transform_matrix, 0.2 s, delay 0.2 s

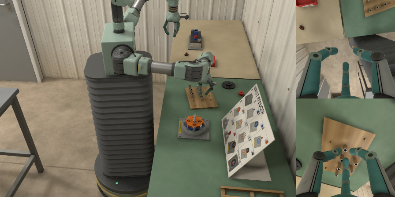R 512 -78 934, 0 0 -100, -98 19 0, 23, tips 0 -20 147, 18 10 147, -17 10 147. L 354 252 1195, 0 0 -100, 23 -97 0, 45, tips 0 31 147, 27 -15 147, -27 -15 147. Base. Camera 169 -1532 1965, 0 81 -59, 100 -3 -4
right matrix: -0.192 -0.981 0.004 0.512 -0.981 0.192 -0.003 -0.078 0.002 -0.004 -1.000 0.934; gripper: 0.023; thumb: 0.000 -0.020 0.147; index: 0.018 0.010 0.147; middle: -0.017 0.010 0.147
left matrix: 0.974 0.225 0.002 0.354 0.225 -0.974 -0.003 0.252 0.001 0.003 -1.000 1.195; gripper: 0.045; thumb: 0.000 0.031 0.147; index: 0.027 -0.015 0.147; middle: -0.027 -0.015 0.147
base: 0.000 0.000 0.000

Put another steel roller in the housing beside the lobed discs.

right matrix: -0.152 -0.988 0.005 0.513 -0.988 0.152 -0.002 -0.077 0.001 -0.005 -1.000 0.907; gripper: 0.018; thumb: 0.000 -0.016 0.147; index: 0.014 0.008 0.147; middle: -0.013 0.008 0.147
left matrix: 0.974 0.225 0.002 0.355 0.225 -0.974 -0.002 0.252 0.001 0.002 -1.000 1.195; index: 0.027 -0.016 0.147
